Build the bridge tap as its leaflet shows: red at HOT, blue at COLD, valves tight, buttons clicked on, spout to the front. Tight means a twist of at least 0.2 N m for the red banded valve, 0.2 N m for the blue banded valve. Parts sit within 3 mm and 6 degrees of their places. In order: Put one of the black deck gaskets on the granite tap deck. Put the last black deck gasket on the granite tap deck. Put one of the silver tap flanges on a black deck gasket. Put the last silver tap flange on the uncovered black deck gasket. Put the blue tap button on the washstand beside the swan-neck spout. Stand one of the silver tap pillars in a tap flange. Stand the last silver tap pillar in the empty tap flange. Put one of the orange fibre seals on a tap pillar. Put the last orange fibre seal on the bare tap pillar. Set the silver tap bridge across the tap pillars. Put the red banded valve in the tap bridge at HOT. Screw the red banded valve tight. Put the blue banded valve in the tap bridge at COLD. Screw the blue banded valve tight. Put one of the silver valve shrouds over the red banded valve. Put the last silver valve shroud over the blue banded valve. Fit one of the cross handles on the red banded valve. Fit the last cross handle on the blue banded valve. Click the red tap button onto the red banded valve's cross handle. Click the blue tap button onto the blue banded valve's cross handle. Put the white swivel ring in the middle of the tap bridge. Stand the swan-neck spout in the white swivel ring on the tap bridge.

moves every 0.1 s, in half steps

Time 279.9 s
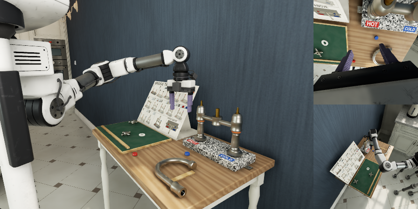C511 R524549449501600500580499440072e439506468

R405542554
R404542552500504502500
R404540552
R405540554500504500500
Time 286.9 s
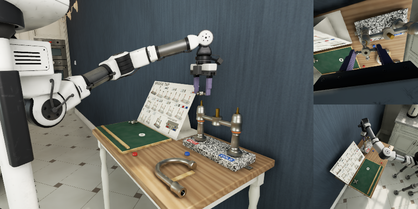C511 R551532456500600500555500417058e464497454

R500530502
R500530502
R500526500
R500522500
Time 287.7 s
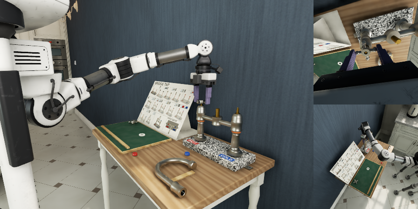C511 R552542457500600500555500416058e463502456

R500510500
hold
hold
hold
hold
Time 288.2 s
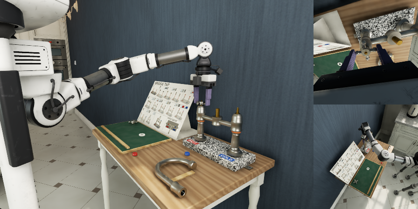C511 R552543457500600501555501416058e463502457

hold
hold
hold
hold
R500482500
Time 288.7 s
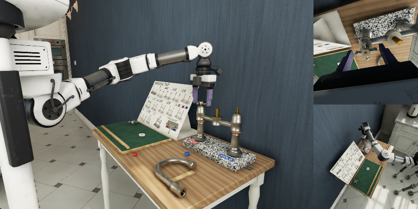C511 R551543457500600501555501416071e463502457

R496462503
R484442513500496500503
R467442527498490500500
R444472548498482500500
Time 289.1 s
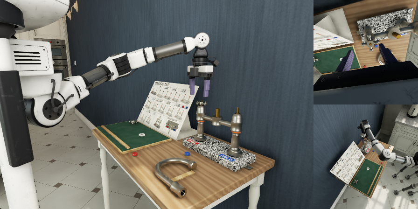C511 R547532460500600500558500419071e461498456

R428510566500476500500
R419536574500474500500
R417542574500474500500
R417546572500474500500
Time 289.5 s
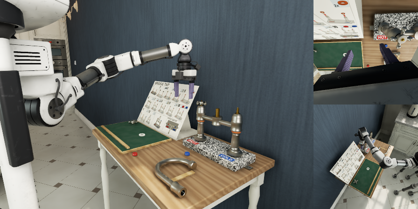C511 R531539475500600500572500430074e445500464

R417546574500474500500
R419546574500474500500
R419546574500472500500
R417544574500472500500
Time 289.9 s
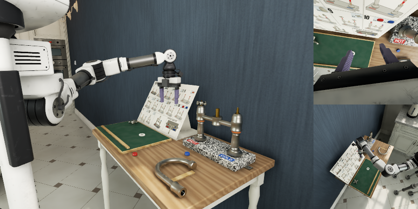C511 R515548490501600500584500445074e429504469

R417544574498474500500
R417546574498474502500
R419546574500474500500
R417546572500474500500
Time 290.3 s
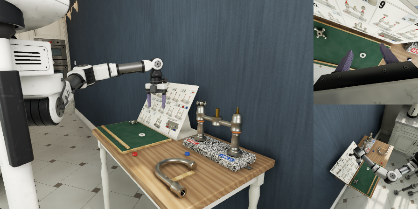C511 R498558505501600500592499462074e416509471

R417544572500474500500
R419544574500474500500
R419544574500474500500
R417546574500474502500
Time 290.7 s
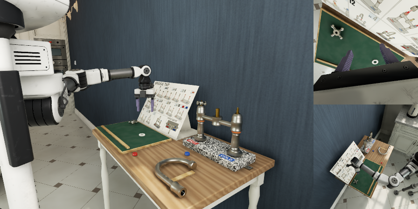C511 R482567520501600499598499479074e406514472

R419546572500474500500
R421546571500474500500
R426548566502476500500
R445544550502482502500
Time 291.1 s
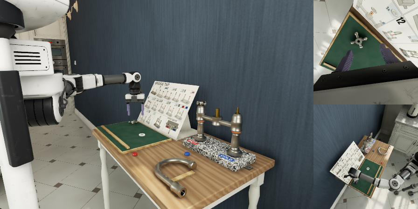C511 R466576534501600500600499496074e401519472

R465536530500488500500
R486520513
hold
hold
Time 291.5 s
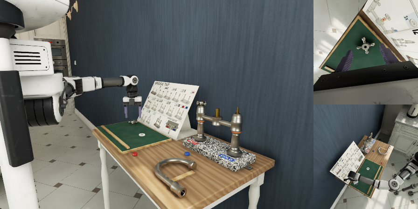C511 R464580537501600499600499500074e401522472

hold
R500500500
R500502500
R500508498502500502500
R500518498
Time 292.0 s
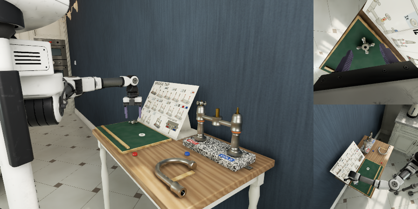C511 R464581537500600500600500500074e400522472

R498532498
R498542498
R498538498500502502500
R500524500
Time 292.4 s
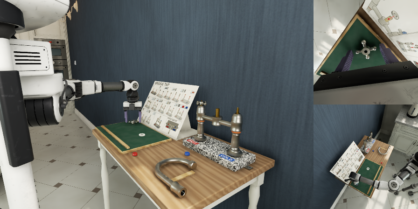C511 R463588537499600501600501499074e400525472

R500510500500500500500
hold
hold
R500500500500500500460
R500500500500500500460
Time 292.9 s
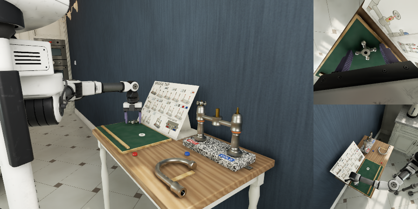C511 R463589537500600500600500499074e400526472

R500500500500500500460
hold
R500500500500500500460
R500500500500500500490
R500500500500500500490
R500500500500500500490
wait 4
R500482500
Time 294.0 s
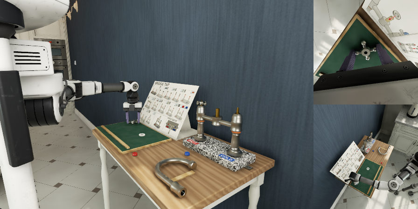C511 R463589537500600500600500499058e400526472

R500460500
R504426497
R508402490
R523394475500496500500
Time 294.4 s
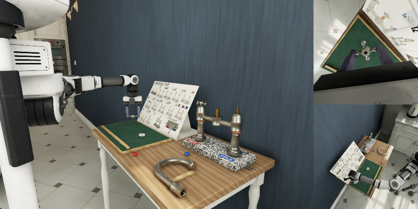C511 R464576536500600501600500499058e400519471

R539402459500494500500
R558424443500492500500
R570444431500490500500
R576460423498490500500
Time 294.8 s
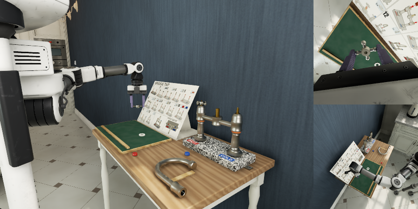C511 R474560525500600501600500505058e402510470

R578466421498490500500
R578468421500488500500
R579468419500488500500
R577468419500488500500
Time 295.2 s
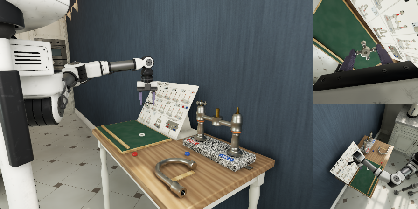C511 R490553509500600501599500513058e408506470

R580468420500488500500
R578470421498488500500
R578470421498490500500
R577470419500490500500
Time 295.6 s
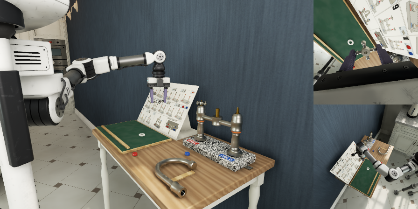C511 R505547493499600500598501521058e419501469

R579468419500488500500
R579468419500488500500
R580468420500488500500
R578468421500488500500
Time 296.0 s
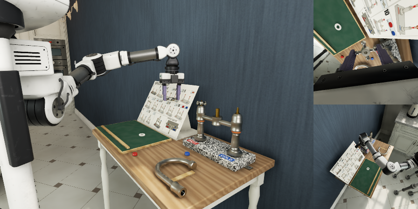C511 R521541476499600500596501529058e433497466

R578468421500488498500
R577470419500490498500
R580470420500490500500
R579470419500488500500
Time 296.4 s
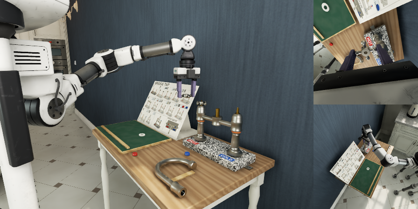C511 R537535460499600500593501537058e448493460

R579468419500488500500
R578468421502488498500
R578468421502488498500
R578470421500488500500
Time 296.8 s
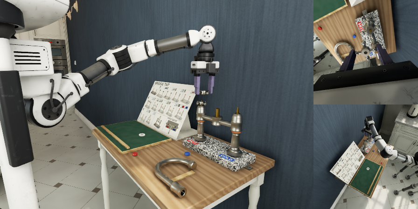C511 R552529443499600500589500545058e465491450

R577470419500490500500
R579472419500490500500
R576478421502488500500
R569504429500490500500
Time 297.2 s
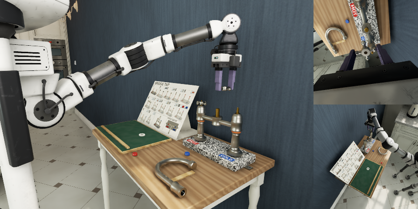C511 R568523427499600500586501552058e482490433

R555532442500492498500
R536548466
R516544487
R504526497500498500500
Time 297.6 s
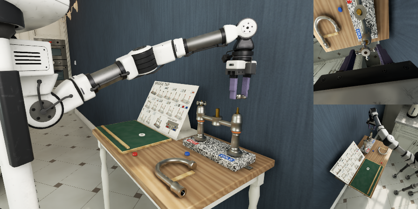C511 R576531418499600500584501555058e489495426

hold
R500500500500500500500
hold
R500500500
R500506500
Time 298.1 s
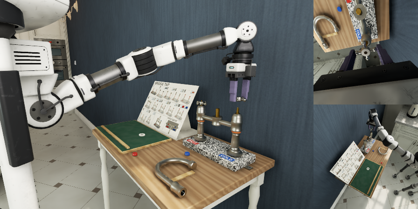C511 R576532418499600500583501555058e489495427

R500516502
R501526504
R501530504
R500528502
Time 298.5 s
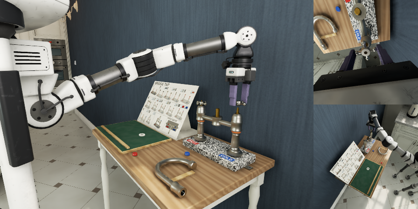C511 R576536419499600500583501555058e488497428

R500522502
R500520500
R500518500
R500524500
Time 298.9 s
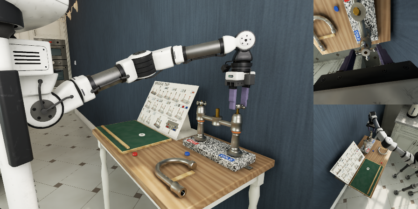C511 R576539419500600500583500555058e488498430

R500530500
R502524502502500500513
hold
hold
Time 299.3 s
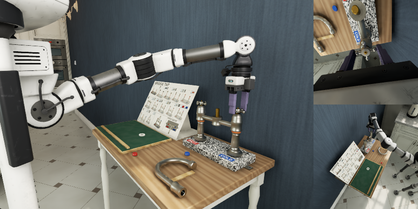C511 R576543419500600501583500555058e488500431

hold
hold
R500502500
hold
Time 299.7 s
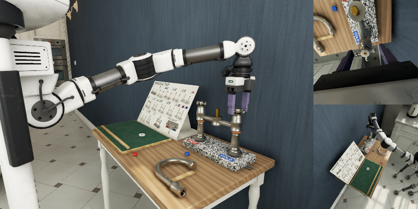C511 R576543419500600501583500555071e488500431

hold
hold
R498480500
R496462499500500500465
R482444500
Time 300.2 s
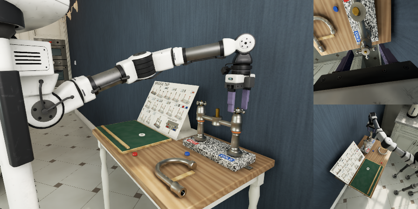C511 R576540419500600501583500555071e488498431

R462446504
R431474512
R409512514e417478582
R397540515
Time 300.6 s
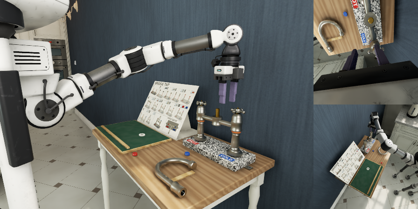C511 R564535421500600501583499555039e477493441

R395548513
R393552514
R393552516e412532571
R393552514e413542565
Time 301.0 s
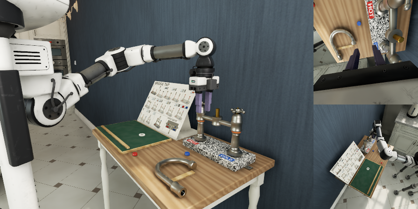C511 R542544424500600501583499555036e458494456

R395552515
R395552515
R395550515
R395552513
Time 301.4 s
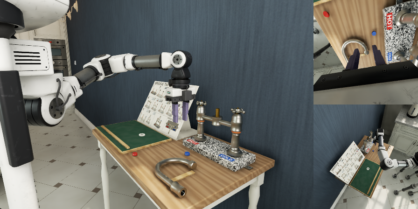C511 R521555427500600501583499555036e439499466

R395552513
R395550513
R395550515
R395552515
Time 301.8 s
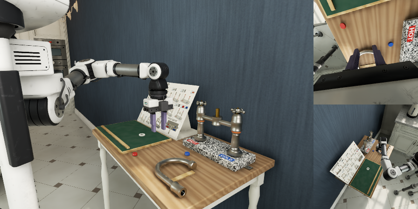C511 R500565430500600500583500555036e418504470

R397554515
R407560513
R420564510
R448560506
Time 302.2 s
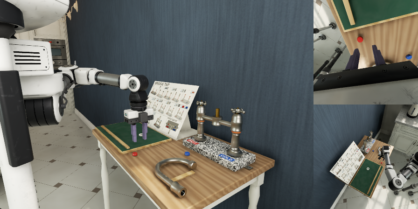C511 R481577433500600500583500555036e398510470

R472548504
R490526502
hold
R500500500
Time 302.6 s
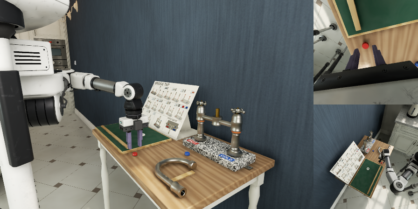C511 R477583433500600500583500555036e395513469

hold
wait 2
R500510500
R500520500500498500500
R500532498
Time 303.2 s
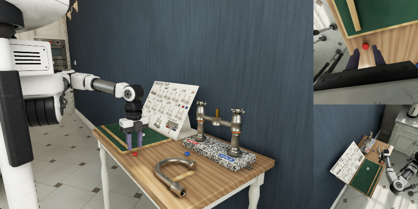C511 R477585433500600500583500555036e395514470

R498538498
R498534498
R500524500
R500512500
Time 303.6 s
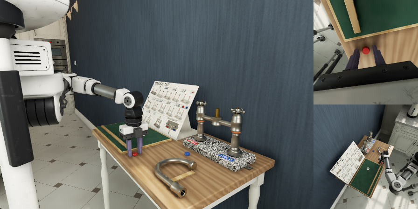C511 R477591433500600500583500556036e396517470

hold
hold
R500500500500500500464
hold
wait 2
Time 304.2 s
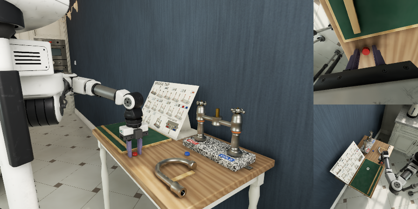C511 R477592433500600500583500556027e396517470

hold
hold
hold
hold
R500480500
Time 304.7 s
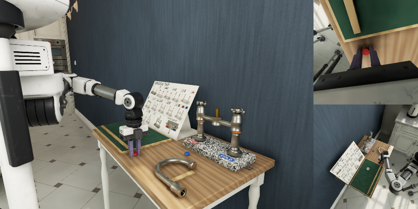C511 R477592433500600500583500556021e396517470

R502456502
R509424502
R520402506
R541396512
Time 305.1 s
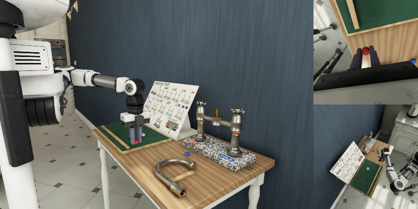C511 R480576434500600500583500556021e396510469

R565406519
R585420526
R596432531
R601438533
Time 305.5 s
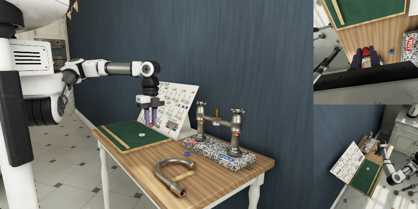C511 R497560439500600500583501556021e409503470

R601440533
R601440533
R601440533
R601440533
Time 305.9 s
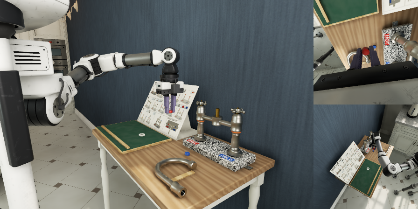C511 R517548446499600500583501556021e427498468

R601440533
R601440533
R601442533
R599444533
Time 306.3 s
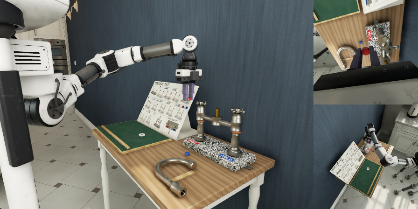C511 R538536452499600500583501556021e447495461

R592452532
R573472526
R549490519
R524500509
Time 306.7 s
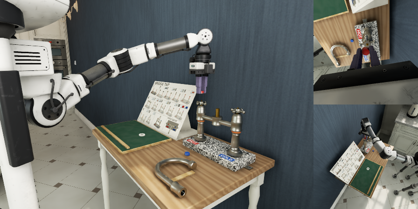C511 R551530456499600500583500556021e463494453

R509502504500500500500
hold
hold
hold
hold
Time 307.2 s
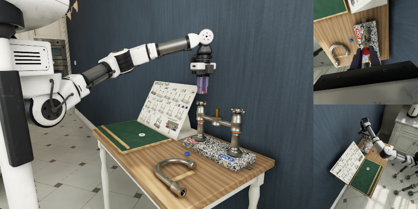C511 R551531456499600500583500556021e464494452

R498514500
R498528500502500500500
R498536502
R500534500
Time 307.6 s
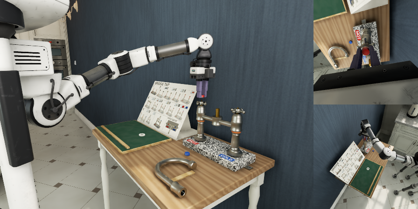C511 R551536457500600501583500556021e463496454

R500528500
R500520500
R500514500
R500512500
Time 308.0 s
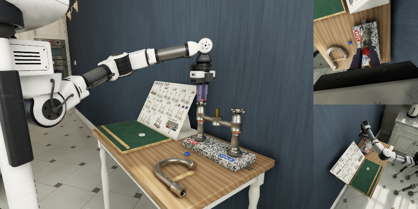C511 R551539457500600501583499556021e462498455

R500516500500500500500
R500520500
hold
hold
R500508502
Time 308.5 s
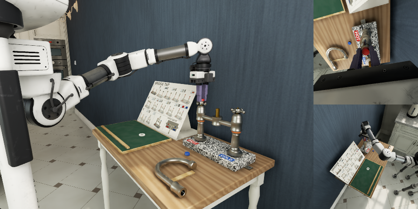C511 R551539457501600501583499556021e462498455

R500498502
R500496500
hold
hold
R498496500500500500513
